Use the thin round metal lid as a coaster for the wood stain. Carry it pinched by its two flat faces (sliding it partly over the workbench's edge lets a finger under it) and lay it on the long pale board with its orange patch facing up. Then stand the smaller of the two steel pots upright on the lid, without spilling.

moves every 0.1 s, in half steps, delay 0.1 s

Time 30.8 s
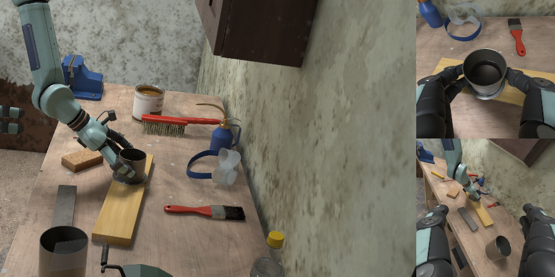C525 R408622490568531567573459445153t500408677i515590678m485590678e294540444 L473680572574565515520500402072t500548677i515454678m485454678e383561593

Lt500509500i500492500m500492500
Lt500509500i500491500m500491500
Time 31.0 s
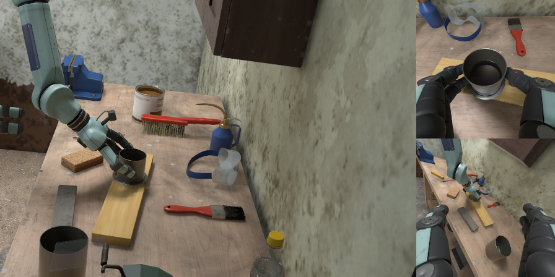C525 R408622490568531567573459445153t500408677i515590678m485590678e294540444 L473680572574565515520500402075t500549677i515452678m485452678e383561593

Lt500505500i500494500m500494500
hold
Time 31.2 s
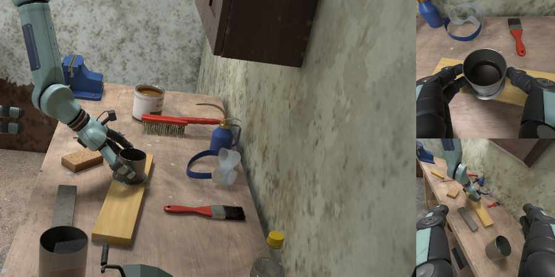C525 R408622490568531567573459445153t500408677i515590678m485590678e294540444 L473680572574565515520500402087t500556677i515446678m485447678e383561593

Li500499500
L498498498
L492492497
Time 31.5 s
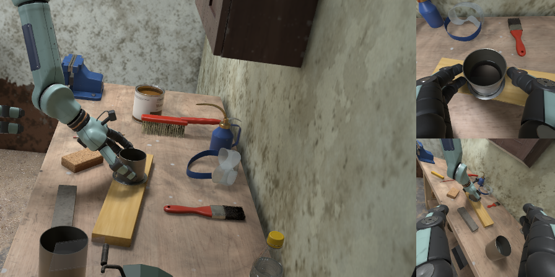C525 R408622490568531567573459445153t500408677i515590678m485590678e294540444 L473680572574565515520500402091t500557677i515444678m485444678e383561593

L479482497
L467470494
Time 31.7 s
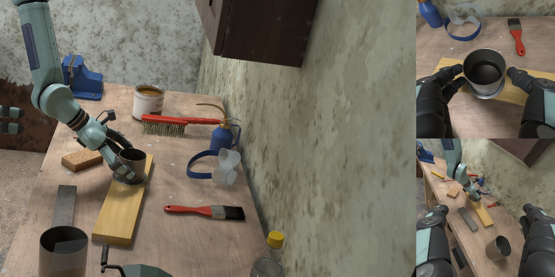C525 R408622490568531567573459445153t500408677i515590678m485590678e294540444 L473679572574565515520500402091t500557677i515444678m485444678e383560593

L456460492
L450452489
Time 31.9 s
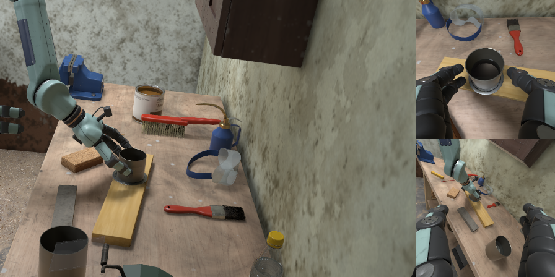C525 R408622490568531567573459445153t500408677i515590678m485590678e294540444 L469676572574565515520500402091t500557677i515444678m485444678e380558594

L448444489
L448434487
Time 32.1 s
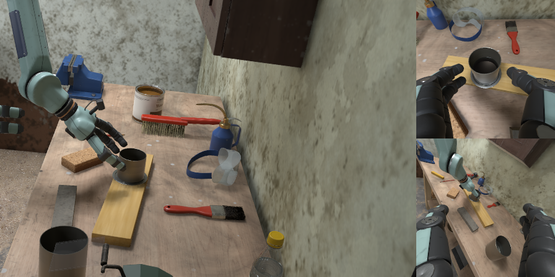C525 R408622490568531567573459445153t500408677i515590678m485590678e294540444 L464671571574565515520500402091t500557677i515444678m485444678e375554595

L452436488
L460444491
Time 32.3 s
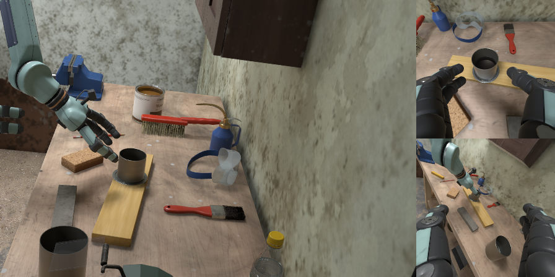C525 R408622490568531567573459445153t500408677i515590678m485590678e294540444 L458665569575565515520500402091t500557677i515444678m485444678e368549597

L471458494
L483472496
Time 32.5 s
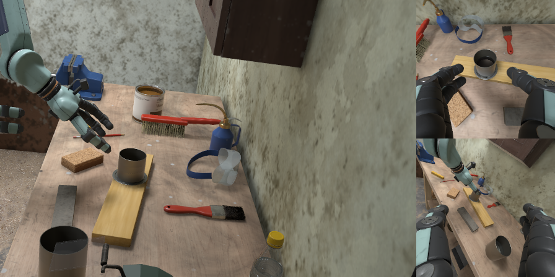C525 R408622490568531567573459445153t500408677i515590678m485590678e294540444 L454658568574565515520500402091t500557677i515444678m485444678e361545599

L492486497
hold
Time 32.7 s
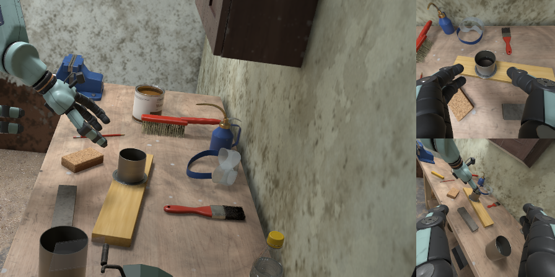C525 R408622490568531567573459445153t500408677i515590678m485590678e294540444 L451655568574565515520500402091t500557677i515444678m485444678e358544600

hold
L500500500
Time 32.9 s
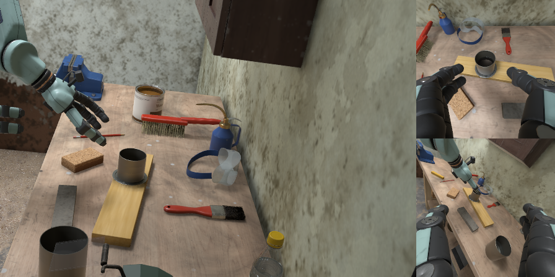C525 R408622490568531567573459445153t500408677i515590678m485590678e294540444 L451654568574565515520500402091t500557677i515444678m485444678e358544600

hold
hold
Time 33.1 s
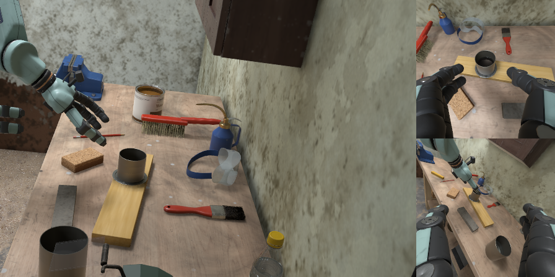C525 R408622490568531567573459445153t500408677i515590678m485590678e294540444 L451654568574565515520500402091t500557677i515444678m485444678e358544600

hold
hold
